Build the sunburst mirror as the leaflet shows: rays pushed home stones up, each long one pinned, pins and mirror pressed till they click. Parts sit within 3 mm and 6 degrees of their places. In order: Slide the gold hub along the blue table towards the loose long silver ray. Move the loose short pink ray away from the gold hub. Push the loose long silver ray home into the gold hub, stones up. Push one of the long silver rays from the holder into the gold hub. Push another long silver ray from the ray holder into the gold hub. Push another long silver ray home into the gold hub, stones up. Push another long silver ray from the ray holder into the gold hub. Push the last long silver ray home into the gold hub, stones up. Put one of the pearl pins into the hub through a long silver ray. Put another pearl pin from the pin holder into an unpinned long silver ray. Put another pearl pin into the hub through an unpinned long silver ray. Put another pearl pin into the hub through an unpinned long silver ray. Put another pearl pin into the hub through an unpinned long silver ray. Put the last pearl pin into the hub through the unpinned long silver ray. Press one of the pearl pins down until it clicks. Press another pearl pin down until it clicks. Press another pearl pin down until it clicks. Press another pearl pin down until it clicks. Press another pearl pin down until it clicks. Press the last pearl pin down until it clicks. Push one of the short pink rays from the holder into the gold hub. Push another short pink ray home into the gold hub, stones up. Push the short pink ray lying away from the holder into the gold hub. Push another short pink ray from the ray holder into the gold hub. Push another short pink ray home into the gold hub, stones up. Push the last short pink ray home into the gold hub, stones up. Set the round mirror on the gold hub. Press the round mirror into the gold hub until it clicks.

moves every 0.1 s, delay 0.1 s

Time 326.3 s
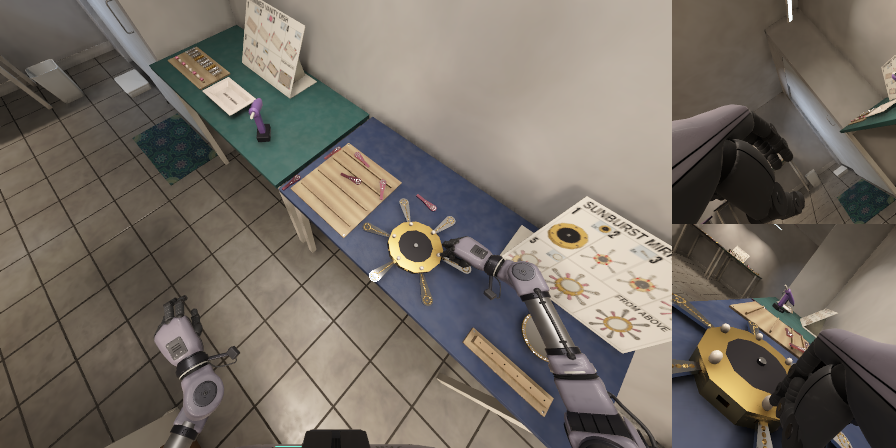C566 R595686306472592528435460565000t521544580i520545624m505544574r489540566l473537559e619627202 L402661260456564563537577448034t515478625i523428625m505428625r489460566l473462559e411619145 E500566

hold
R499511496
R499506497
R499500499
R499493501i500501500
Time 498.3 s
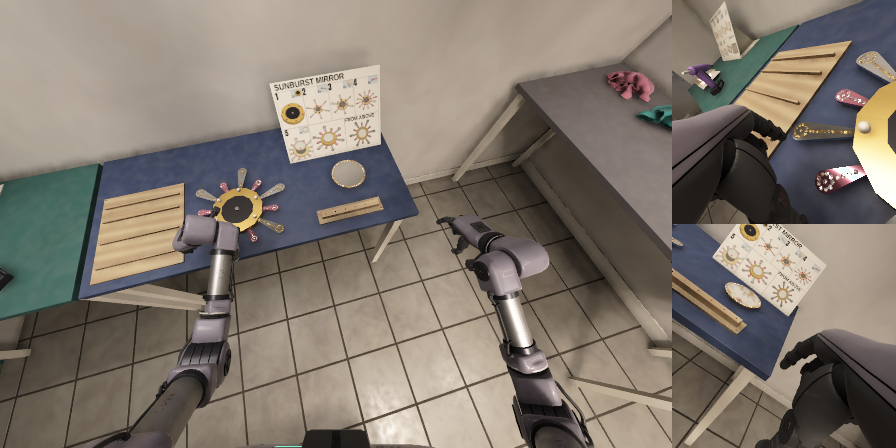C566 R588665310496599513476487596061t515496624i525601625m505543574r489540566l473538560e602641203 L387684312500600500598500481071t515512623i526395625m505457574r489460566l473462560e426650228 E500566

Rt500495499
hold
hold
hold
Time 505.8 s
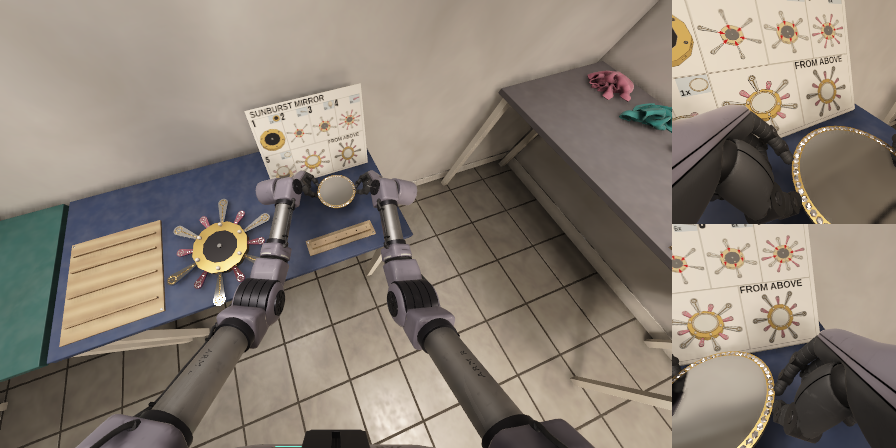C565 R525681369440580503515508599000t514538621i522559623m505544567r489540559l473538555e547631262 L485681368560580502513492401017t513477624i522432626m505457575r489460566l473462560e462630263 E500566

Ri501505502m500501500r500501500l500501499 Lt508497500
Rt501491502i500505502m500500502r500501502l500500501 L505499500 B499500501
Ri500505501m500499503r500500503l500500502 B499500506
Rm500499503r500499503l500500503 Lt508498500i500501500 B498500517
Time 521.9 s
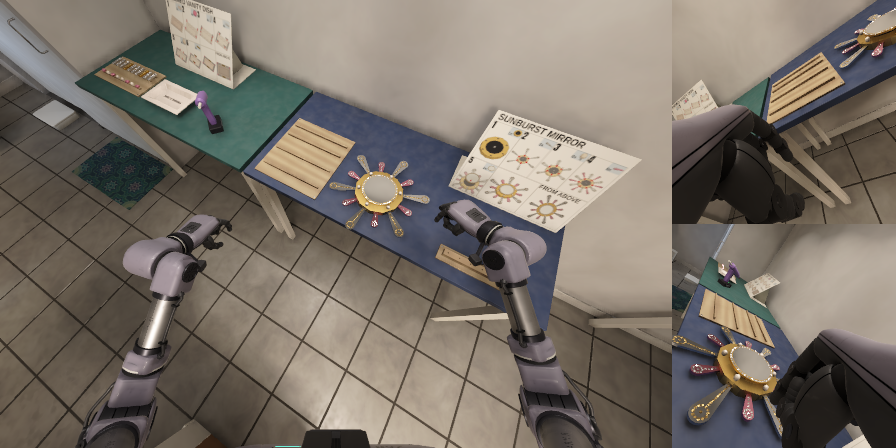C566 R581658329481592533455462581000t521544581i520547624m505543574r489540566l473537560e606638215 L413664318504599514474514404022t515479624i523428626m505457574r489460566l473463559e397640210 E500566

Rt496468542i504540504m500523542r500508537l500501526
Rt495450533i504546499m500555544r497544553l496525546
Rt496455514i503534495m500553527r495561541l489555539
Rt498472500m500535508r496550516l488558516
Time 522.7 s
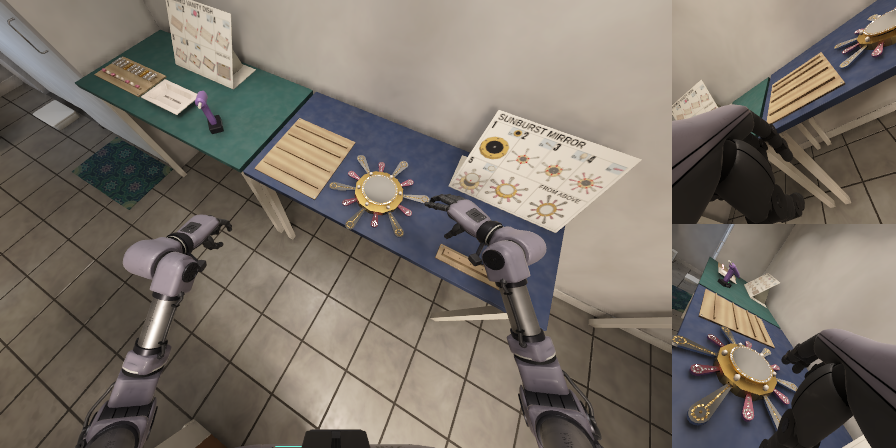C566 R581658329481592533455462581096t515488623i526606624m505606626r484605622l461598605e606638215 L413664318504599514474514404022t515479624i523428626m505457574r489460566l473463559e397640210 E500566

hold
hold
hold
hold
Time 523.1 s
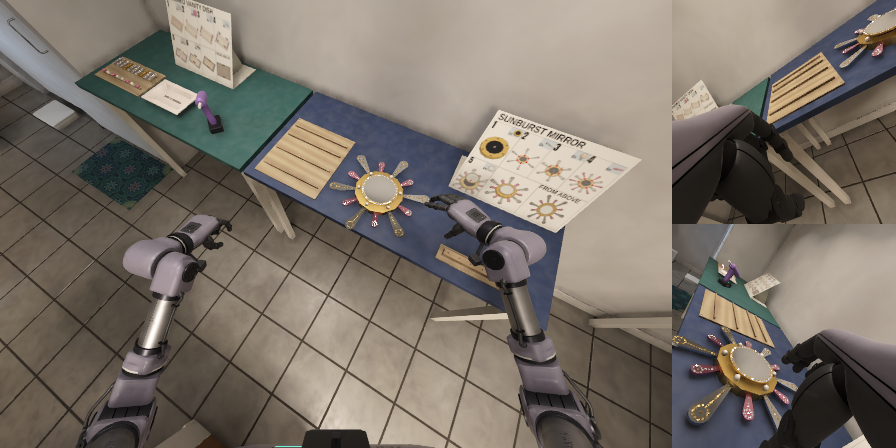C566 R581658329481592533455462581096t515488623i526606624m505606626r484606622l461600604e606638215 L413664318504599514474514404022t515479624i523428626m505457574r489460566l473463559e397640210 E500566

hold
hold
hold
hold
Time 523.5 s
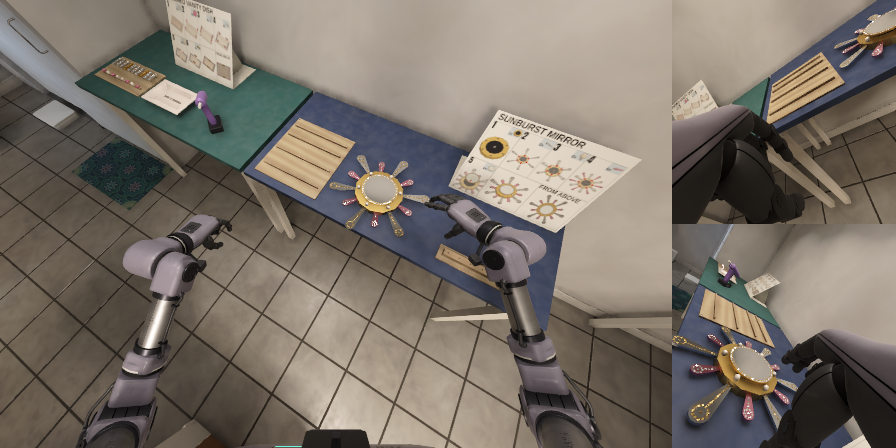C566 R581658329481592533455462581096t515488623i526606624m505606626r484606622l461600604e606638215 L413664318504599514474514404022t515479624i523428626m505457574r489460566l473463559e397640210 E500566

done
